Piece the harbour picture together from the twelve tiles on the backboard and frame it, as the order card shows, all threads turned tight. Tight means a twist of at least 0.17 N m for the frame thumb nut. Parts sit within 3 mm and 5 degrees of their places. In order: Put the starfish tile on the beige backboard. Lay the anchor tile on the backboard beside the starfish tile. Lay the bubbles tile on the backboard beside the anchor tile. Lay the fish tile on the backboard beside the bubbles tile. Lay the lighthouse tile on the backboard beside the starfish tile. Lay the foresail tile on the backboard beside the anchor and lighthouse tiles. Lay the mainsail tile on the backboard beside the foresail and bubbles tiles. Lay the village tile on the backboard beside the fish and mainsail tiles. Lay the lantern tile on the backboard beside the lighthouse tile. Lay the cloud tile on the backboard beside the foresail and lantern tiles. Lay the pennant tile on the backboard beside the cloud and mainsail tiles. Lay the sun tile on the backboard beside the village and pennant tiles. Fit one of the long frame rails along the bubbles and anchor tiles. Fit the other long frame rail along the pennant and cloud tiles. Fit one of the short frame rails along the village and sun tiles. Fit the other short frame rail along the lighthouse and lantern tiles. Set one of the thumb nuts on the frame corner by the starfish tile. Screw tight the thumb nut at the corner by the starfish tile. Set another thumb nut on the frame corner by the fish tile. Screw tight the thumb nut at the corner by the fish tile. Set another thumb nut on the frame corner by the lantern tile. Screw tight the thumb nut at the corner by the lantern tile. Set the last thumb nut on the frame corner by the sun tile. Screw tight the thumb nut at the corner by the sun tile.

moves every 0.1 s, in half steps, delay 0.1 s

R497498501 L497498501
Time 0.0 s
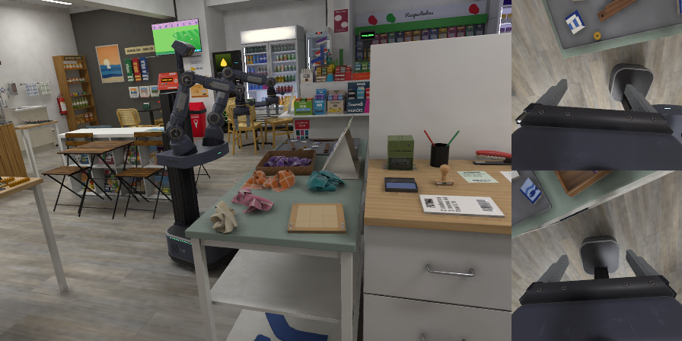C517 R472599797500600500444500417110e397518798 L523596900500600500444500417110e448518913

R497494501 L497494501
R497482501e500484500 L498480499e500484500
R498466499e500466500 L497464498e500466500
R498450499e500456500 L496450499e500456500
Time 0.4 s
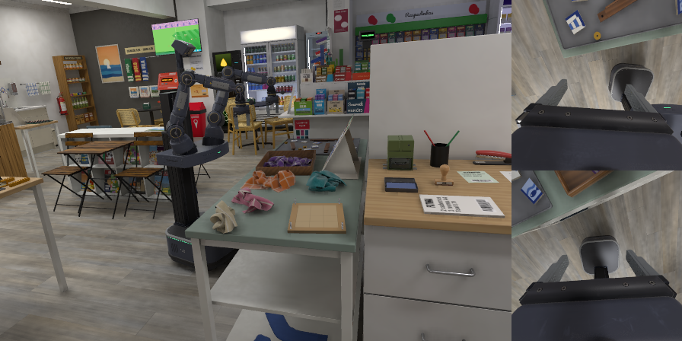C517 R472596797500600500444500417110e396517798 L523593900500600500444500417110e448517913

R496446499e498456499 L497446501e500456500
R497448501e498456499 L498448499e500456500
R498456499e502458501 L497454498e501458498
R498458499e502458501 L497456501e501458498
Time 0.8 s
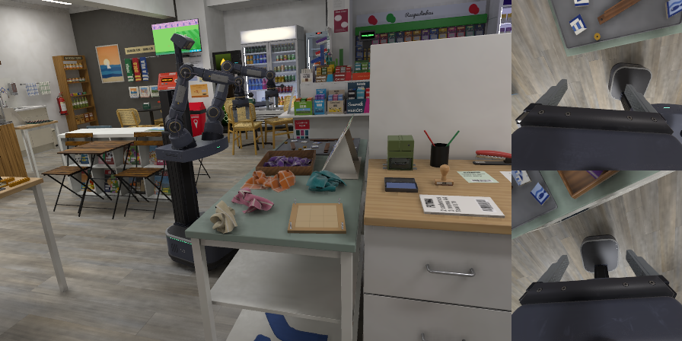C517 R472584797500600500444500417110e396505798 L523582900500600500444500417110e448506913

R496460499e500458500 L497458501e502460501
R496460499e501458498 L497460498e502458501
R496466499e503458499 L496468499e503458499
R498482499e504472501 L497482501e504472498
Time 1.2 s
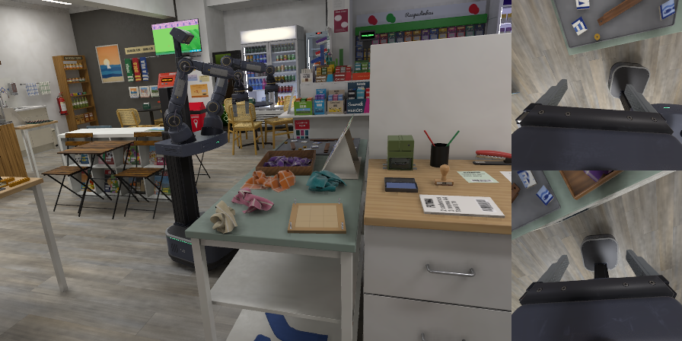C517 R472576797500600500444500417110e396496798 L523574900500600500444500417110e448497913

hold
hold
L497496498
R496496499
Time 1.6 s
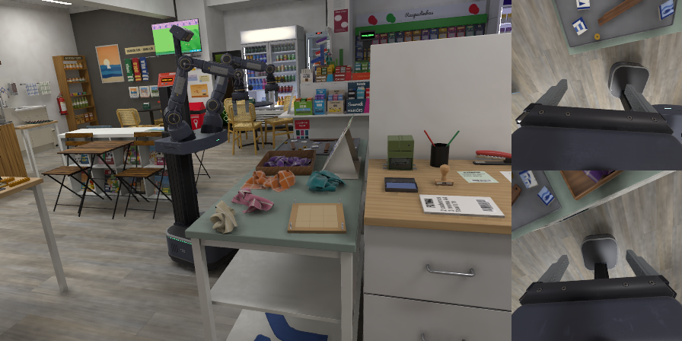C517 R472576797500600500444500417110e397495798 L523574900500600500444500417110e448495913

hold
B500501497
B500503491
B500506482
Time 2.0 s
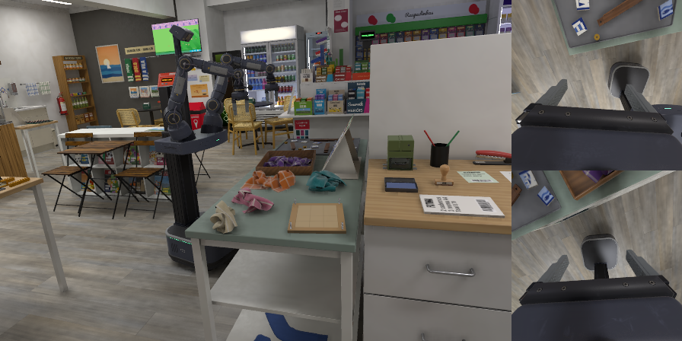C517 R471576797500600500443500418110e396495798 L524573899500600500443500418110e449495913

B500508473
B500511466
B500513459
B500516452
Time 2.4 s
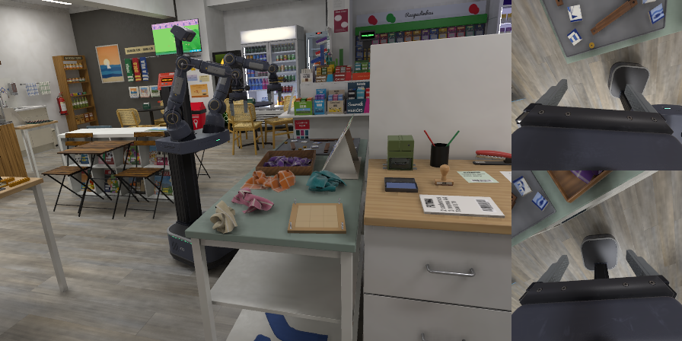C517 R468576791500600500436500424110e393495800 L530573888500600500436500423110e457495909

B500518445
B500520439
B500521433
B500523426
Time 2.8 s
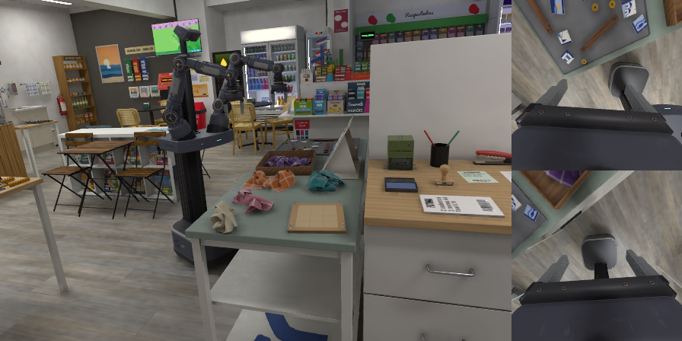C517 R459576784500600500423500436110e387495805 L537573867500600500423500436110e469495901

B501524424
B501525420
B501526418
B501527415
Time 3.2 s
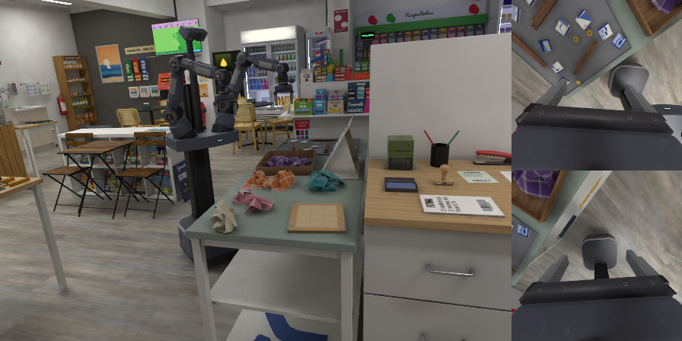C517 R446576775500600500410500456110e381495813 L542573839500600500410500456110e483495888

B501527416
B501527415
B501527414
B501527416
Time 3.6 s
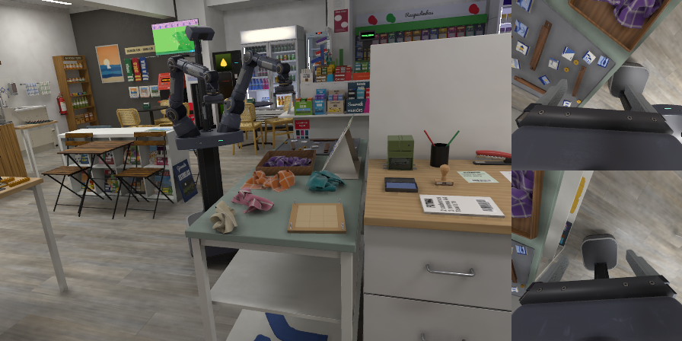C517 R430576770500600500402500480110e377495823 L539573808500600500402500479110e494495869

B501525420
B501525421
B500524425
B500522432
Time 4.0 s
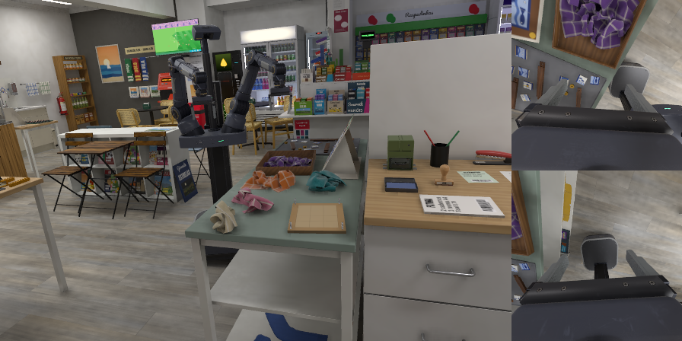C517 R417576769500600500400500500110e375495830 L531573784500600500400500500110e499495855

B500521435
B500518442
B500516449
B500514455
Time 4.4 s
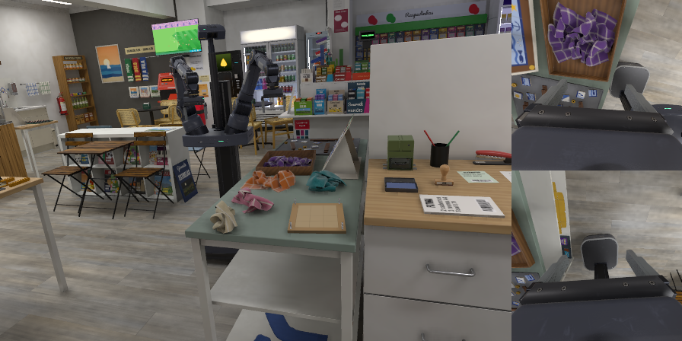C517 R404576770500600500402500520110e375495840 L518573762500600500402500520110e502495837

B500512463
B500509471
B500507479
B500504487
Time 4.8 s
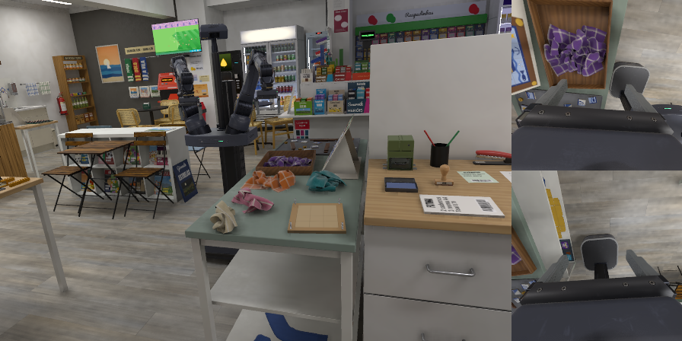C517 R398576772500600500404500528110e376495843 L512573754500600500404500528110e502495830

hold
hold
hold
hold
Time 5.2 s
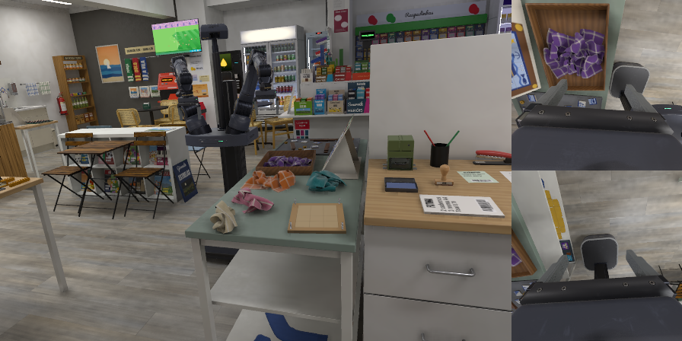C517 R397576772500600500404500530110e376495844 L510573753500600500404500529110e502495828

hold
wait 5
L497496505
hold
hold
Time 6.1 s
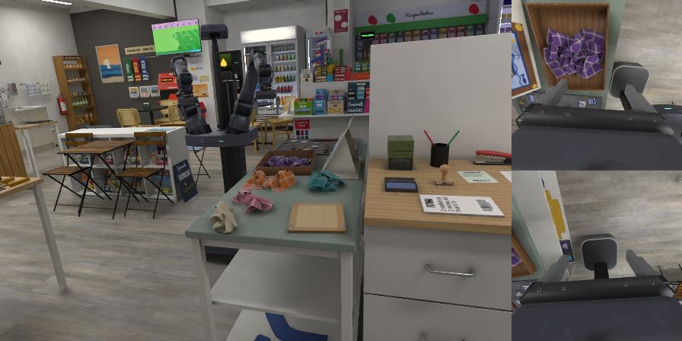C517 R397576772500600500404500530110e376495844 L510573753500600500404500529110e502495828

hold
L505498503500500500460
L514498507500502500460
L539498514500504500460
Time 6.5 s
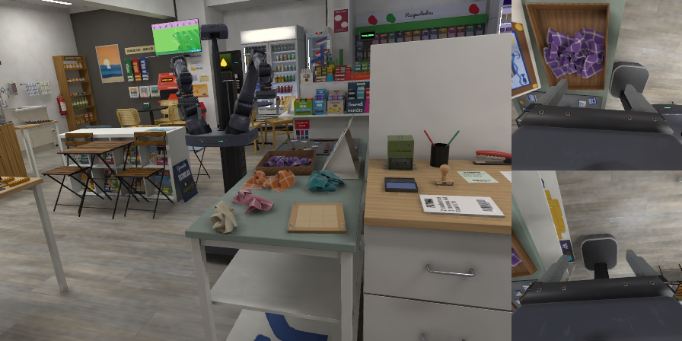C517 R397576772500600500404500530110e376495844 L512573753500600500405500530108e502495829

L566496523500506500460
L591498533500508500464
L606502540500510500500
L608506544498510499500
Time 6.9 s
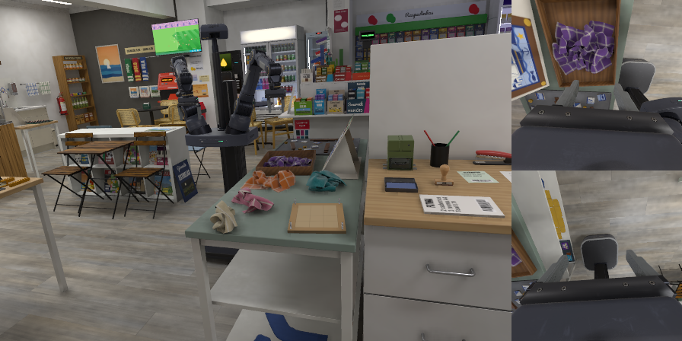C517 R398576772500600500404500530110e376495844 L530573759500600501406499535057e503495830

L607508548498510499500
L600512553500510500500
L596516558500512500500
L590520560501512498500
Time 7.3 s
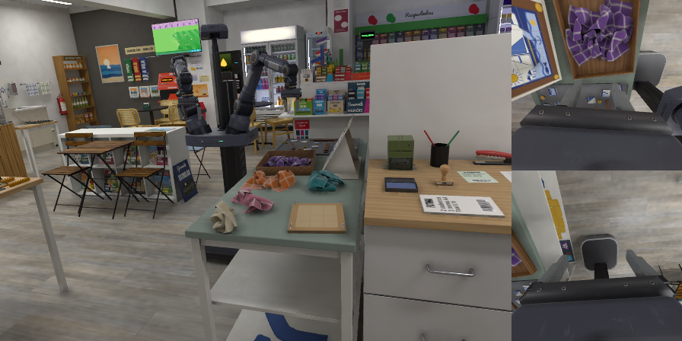C517 R397576772500600500404500530110e376495844 L549576768499600500409499541057e505496830

L586524565499510497500
L580528568498510499500
L574530572500510500500
L571534577500512500500
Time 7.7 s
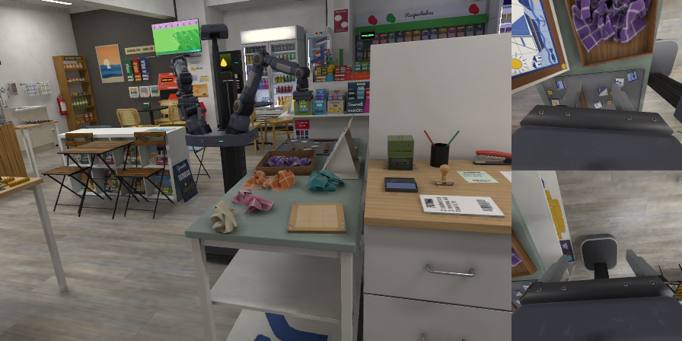C517 R397576772500600500404500530110e376495844 L569582783500600500413500549057e510499828

L567540579500512500500
L559544584499510497500
L556546589499510497500
L551550592500512500500
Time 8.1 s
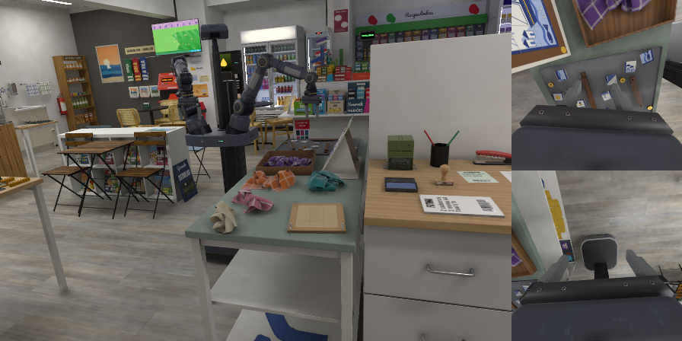C517 R397576772500600500404500530110e376495844 L583592800500600500417500556057e515502827

L547552592500512500500
L541558597500510500500
L535562601498510499500
L529566604498510499500
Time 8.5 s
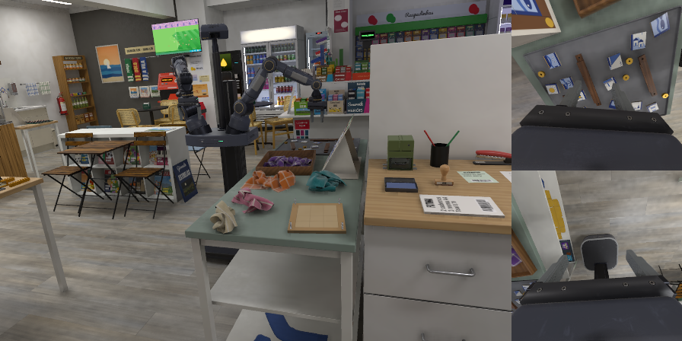C517 R397576772500600500404500530110e376495844 L591603818499600500421499562057e522506828

L525570609501512498500
L520574613501512498500
L517576618500510500500
L510578620500510500500
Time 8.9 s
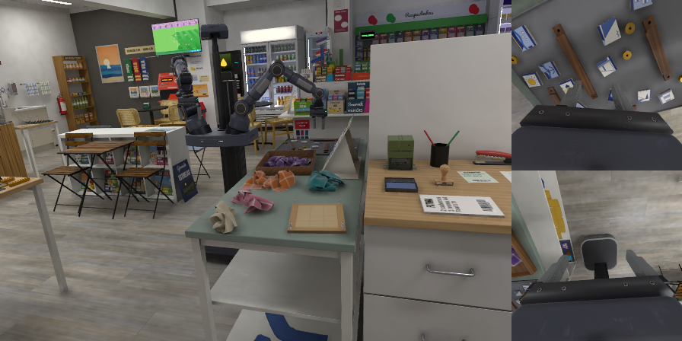C517 R397576772500600500404500530110e376495844 L596618841500600500427500568057e531513831

L507580618501510498500
L502572605499510497500
L499558584498508499500
L496538555
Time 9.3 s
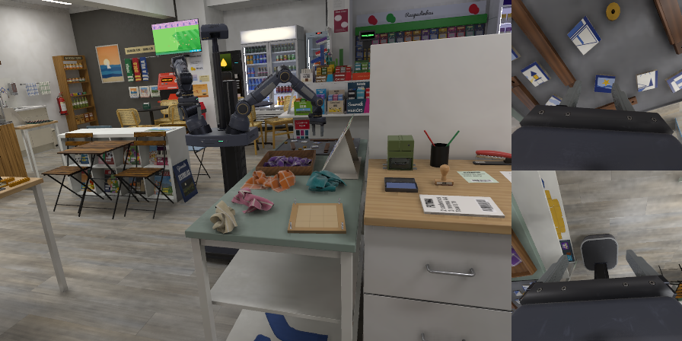C517 R398576772500600500404500530110e376495844 L598636866500600499432500573057e543526843

L498518528501502498500
L498504511
L498500503
hold
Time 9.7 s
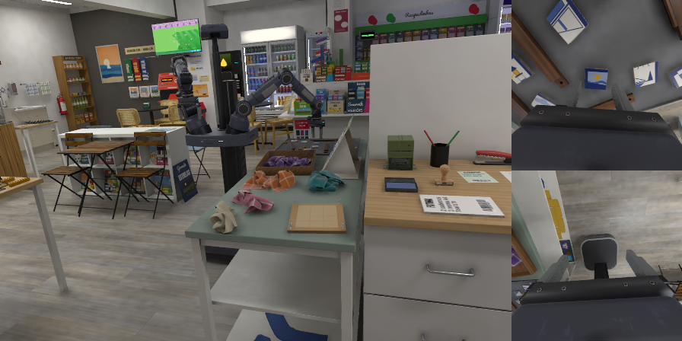C517 R398576772500600500404500530110e376495844 L598638869500600500433500574057e545527845

hold
hold
hold
L499498497
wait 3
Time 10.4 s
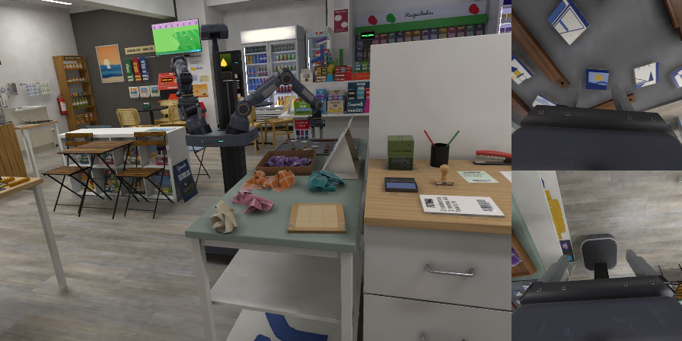C517 R398576772500600500404500530110e376495844 L598638869500600500433500574057e545527845

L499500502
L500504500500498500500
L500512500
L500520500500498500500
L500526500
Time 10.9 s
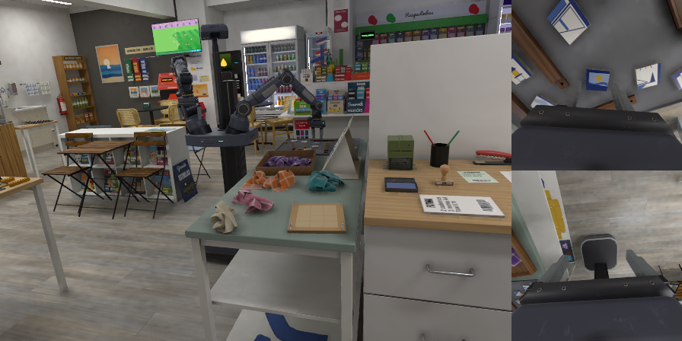C517 R397576772500600500404500530110e376495844 L598640869500600500432500573057e545528845

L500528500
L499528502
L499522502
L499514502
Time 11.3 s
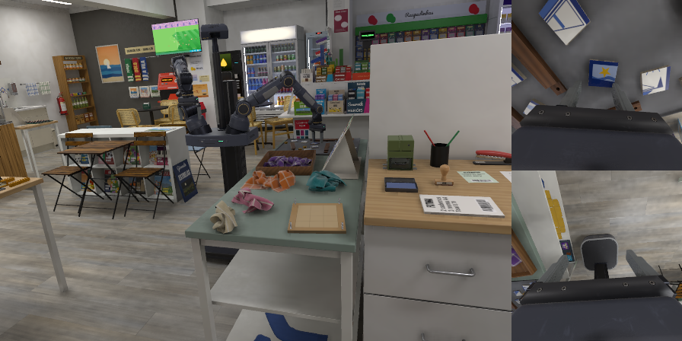C517 R398576772500600500404500530110e376495844 L598646869500600500432500573057e547532845

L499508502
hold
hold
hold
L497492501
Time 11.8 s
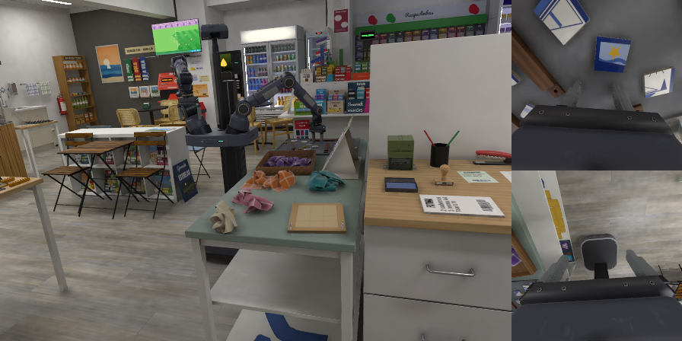C517 R397576772500600500404500530110e376495844 L598648869500600500432500573057e548533846

L497484501
L499470502
L499458502
L499458502
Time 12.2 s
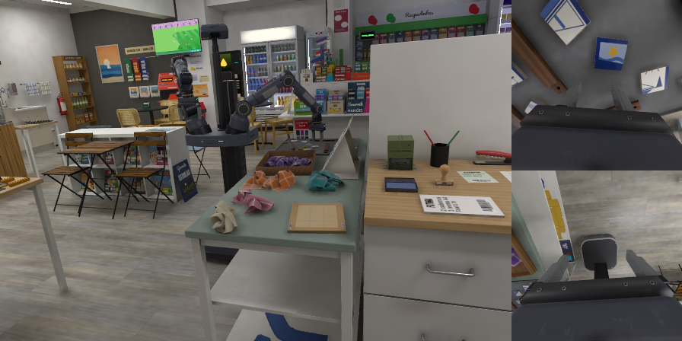C517 R398576772500600500404500530110e376495844 L598643869500600500432500573057e546530845

L499466502
L497480501499500502500
hold
L499498502
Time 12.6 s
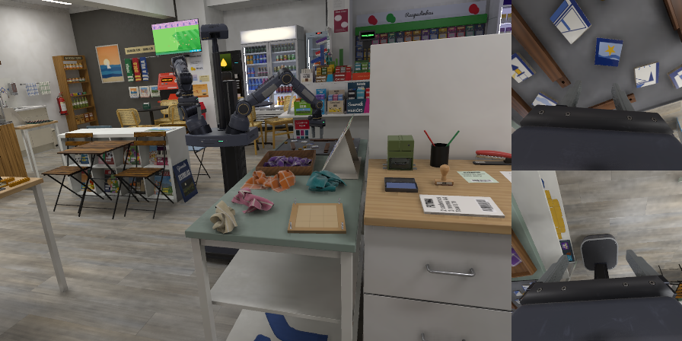C517 R398576772500600500404500530110e376495844 L598638869500600500432500573057e545527845

hold
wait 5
L488496497
L473494489
L451494476
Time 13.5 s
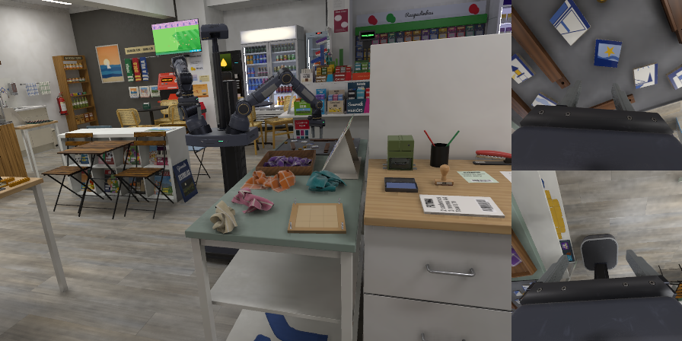C517 R398576772500600500404500530110e376495844 L597638868499600500432500573057e544527845

L436498469
L444500472
L463502483
L483500493
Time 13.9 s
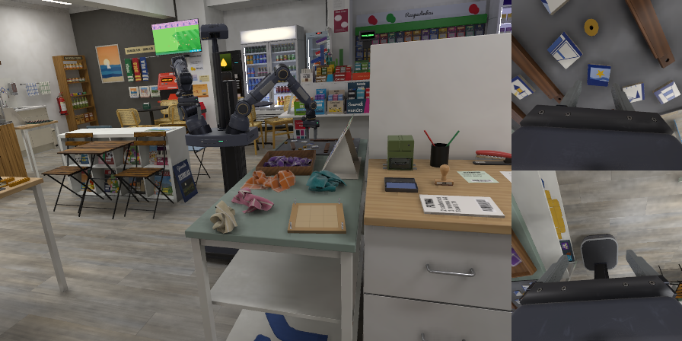C517 R397576772500600500404500530110e376495844 L585638862500600500432500573057e539519842

hold
hold
hold
L498502503
L496506502
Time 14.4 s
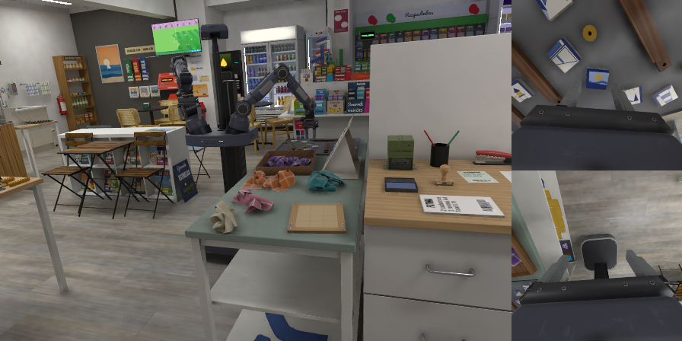C517 R398576772500600500404500530110e376495844 L585638862500600500432500573057e538519842

L496512499
L496520499
L497528501
L499530502501502498500
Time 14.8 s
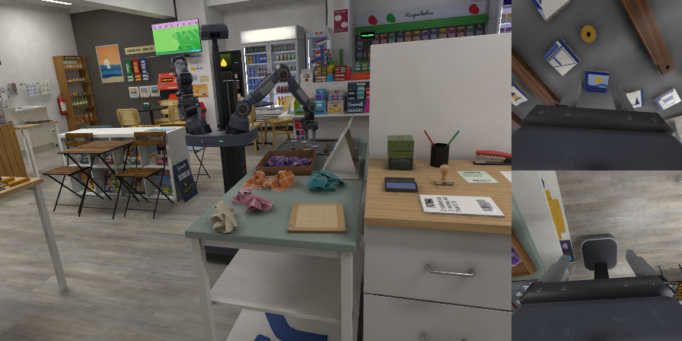C517 R397576772500600500404500530110e376495844 L584642862499600500432500573057e540522842

L499528502
L499522502
L499514502
L499508502
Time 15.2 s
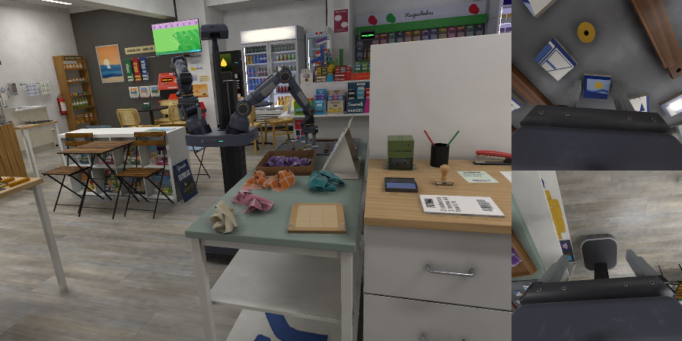C517 R397576772500600500404500530110e376495844 L584647862500600500432500574057e542524842

hold
hold
hold
L499498502500500500486
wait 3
